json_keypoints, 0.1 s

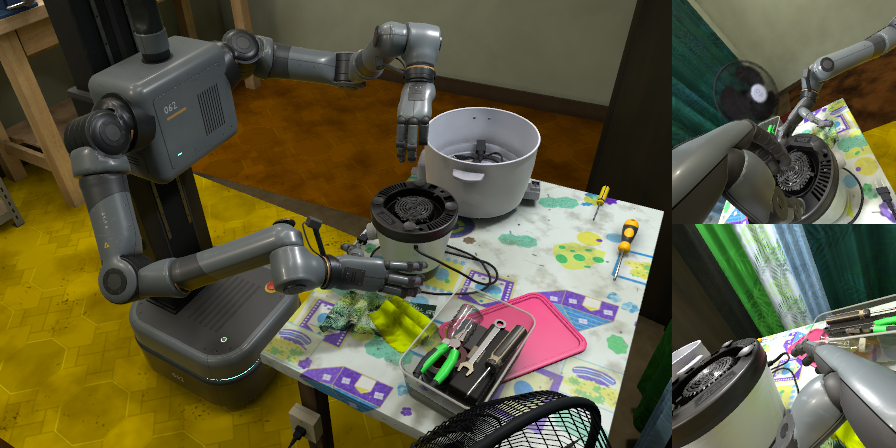R 639 -55 108, -7 88 -47, 100 6 -4, 96, tips 17 -37 106, 32 130 106, 6 131 107, -21 131 104. L 600 128 253, 3 -9 -100, -37 92 -10, 40, tips 17 -18 124, 26 -75 125, 6 -75 125, -13 -40 67. Camera 1025 -787 873, -44 64 -63, 85 52 -6
{"right": {"points": [647.4, -160.9, 164.6, 580.9, -59.0, 110.3, 696.6, -51.9, 105.8], "thumb": [16.6, -36.5, 106.4], "index": [31.9, 130.3, 106.0], "middle": [5.6, 130.7, 107.0], "ring": [-20.5, 131.1, 103.6]}, "left": {"points": [595.8, 138.9, 372.6, 588.8, 155.7, 250.2, 611.0, 100.1, 256.2], "thumb": [17.0, -18.3, 123.9], "index": [26.1, -74.9, 124.8], "middle": [5.6, -75.0, 124.6], "ring": [-13.1, -40.2, 66.9]}}

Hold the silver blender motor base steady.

{"right": {"points": [646.5, -155.9, 159.6, 580.3, -53.9, 105.0, 696.0, -47.1, 100.5], "thumb": [16.7, -36.8, 106.2], "index": [31.5, 130.3, 106.0], "middle": [5.6, 130.3, 107.7], "ring": [-20.8, 130.5, 103.7]}, "left": {"points": [593.6, 134.6, 358.4, 586.6, 151.3, 236.0, 608.9, 95.7, 242.0], "thumb": [17.1, -18.5, 123.9], "index": [26.3, -75.1, 124.8], "middle": [5.6, -75.1, 124.6], "ring": [-13.1, -39.4, 66.9]}}
